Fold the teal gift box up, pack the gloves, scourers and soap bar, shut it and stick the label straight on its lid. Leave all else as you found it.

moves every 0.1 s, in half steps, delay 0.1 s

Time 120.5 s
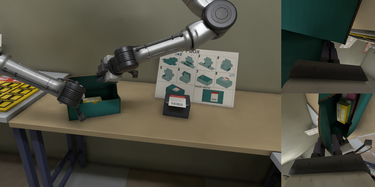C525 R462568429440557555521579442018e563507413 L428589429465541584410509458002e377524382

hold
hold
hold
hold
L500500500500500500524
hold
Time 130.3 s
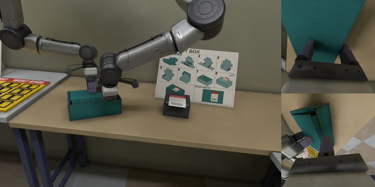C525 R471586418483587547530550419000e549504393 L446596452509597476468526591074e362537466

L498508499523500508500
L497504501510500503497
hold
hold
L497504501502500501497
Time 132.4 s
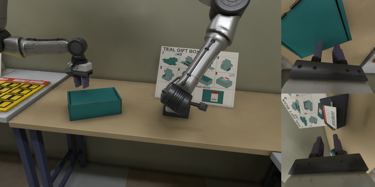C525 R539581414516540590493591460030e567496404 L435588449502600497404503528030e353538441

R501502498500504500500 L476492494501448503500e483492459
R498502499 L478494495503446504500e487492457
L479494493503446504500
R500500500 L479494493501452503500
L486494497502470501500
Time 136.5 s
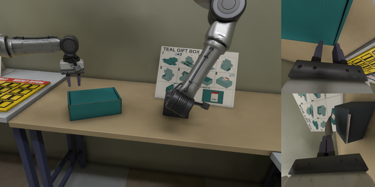C525 R545581429520521596496598480000e567499408 L427585447500600500406500467030e349535425

R444500504500490500500
R413502506500486500500
R393502509500480500500
R384500509500478500500
R384500509500478500500
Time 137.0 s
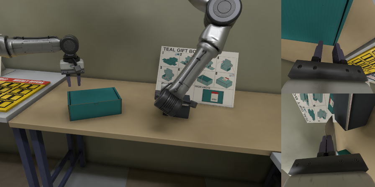C525 R529581430510521597498598479000e563503407 L428585447500600500406500467030e349535425

R384500509500478500500
R386500510500478500500
R384500509500478500500
R384502509500478500500
R384500509500478500500
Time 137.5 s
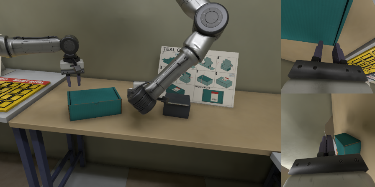C525 R495581432489521597503598479000e552513405 L428585447500600500406500467030e349535425

R386500510500478500500
R386500510500478500500
R389502509499478502500
R408512508499482502500
R432522505500488500500
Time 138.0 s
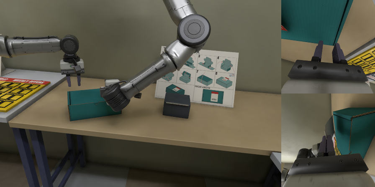C525 R468581434472521594506598480000e542520405 L428585447500600500406500467030e349535425

R462532503500492500500
R488538501 L506500501
R502540501 L532504508
R502536501 L562510515
R502524501 L578512519502498501500e577528518
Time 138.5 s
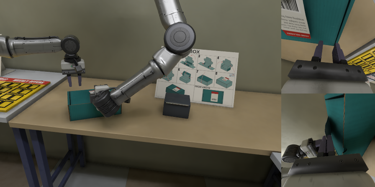C525 R458589435466520592507598481000e533525408 L430586447500600500406500467030e351536425

L579512521e577524521
L574516519502500501500e574520519
L566520517503500499500e566514517
L543528509
L518532505
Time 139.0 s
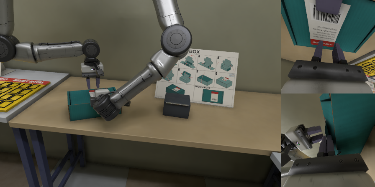C525 R458592435466521592507598481000e531527408 L449590452499600502406500466030e371542430

L502530501500500500500
L500520500
L500510500
hold
hold
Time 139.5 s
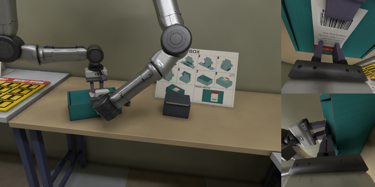C525 R458592435466521592507598480000e531527409 L452595453499600502406500466030e374542431

R503500499500500500510
R503500499500500500508
hold
hold
hold
hold
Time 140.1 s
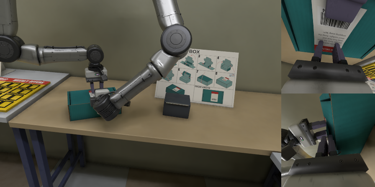C525 R458592435466521592507598480007e531527409 L452595453499600502406500466030e374542430

R501498498
R503498490498500499500
R506498480496500498500
R509498475496500498500
R510496473494500499500
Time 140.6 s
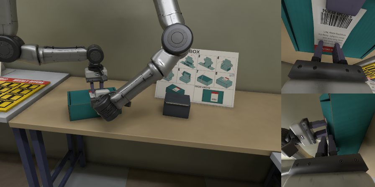C525 R459592431467523591508597479007e532525407 L452596453499600503406500466030e374542430

R515494463492500498500
R526490450487500495540 L500504500
R547482457481500492540 L500492500
R570476478473500490540 L501482494
R587472498470500489540 L512480465
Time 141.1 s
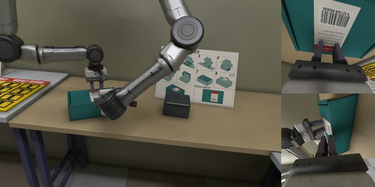C525 R467589422468535588512594467007e537520403 L452594453499600502406500466030e374543430

R593470508470500489540 L523490440
R595468512469500490540 L517504450e511498479
R595468514469500490537 L507514483e503500499
R593470517470500489500 L498520504
R587472514472500490500e577438547 L499518502
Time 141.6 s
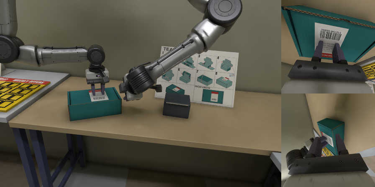C525 R492581425473562574521579442046e563503407 L455594444499600502406500466030e376542426

R555482507481502492500 L499498497
L502480496
R498500499500500500500 L509480466
L520490441
L520504449
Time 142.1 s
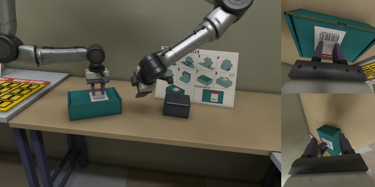C525 R501578427476571566524571433060e574494414 L456593440499600502406500466030e376542424

L508516481
L497520501e501502507
L499520502
hold
hold
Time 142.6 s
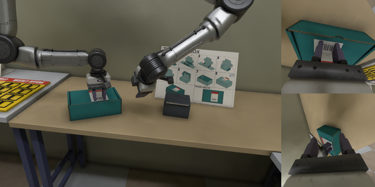C525 R501578427476571566524571434060e574494414 L458596436499600502406500466030e378542421

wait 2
L501480498
L495458497498500499540
L465454484498500499540
L435466468500500500540e433488481
L418472459500500500540e418482479
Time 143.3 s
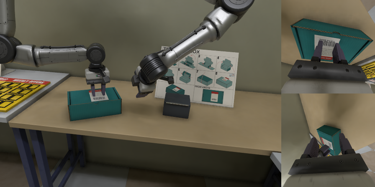C525 R502578427476571566524571434060e574494414 L456590434500600502406500466036e375541419

L418472459497500501535e417476477
L419472460e418470475
L419472460e419466478
L419472461500500500500e417462481
L419472460
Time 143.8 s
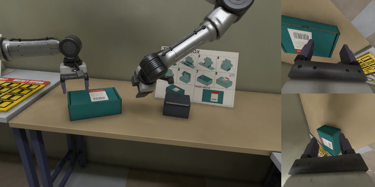C525 R501578426476571566524571434060e574494414 L434582423500600501406500466080e353534413

L419474460498500499500
L425474463
L453484477
L484494492
hold
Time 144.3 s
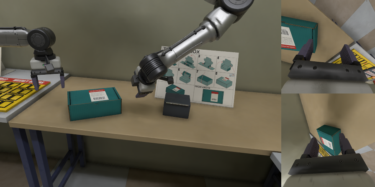C525 R501578426475571566524571434060e574494414 L415575414500600500406500466080e334523408

hold
hold
hold
hold
hold
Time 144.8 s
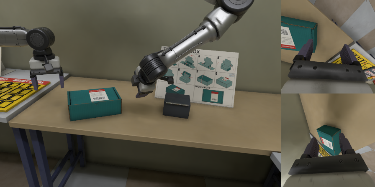C525 R501578427476571566524571434060e574494414 L415575414500600500406500466080e334522408

hold
hold
hold
hold
hold
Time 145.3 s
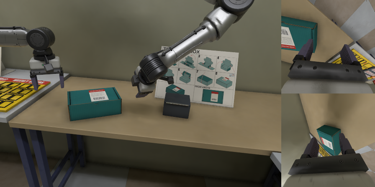C525 R501578427476571566524571434060e574494414 L415575414500600500406500466080e334522408

done
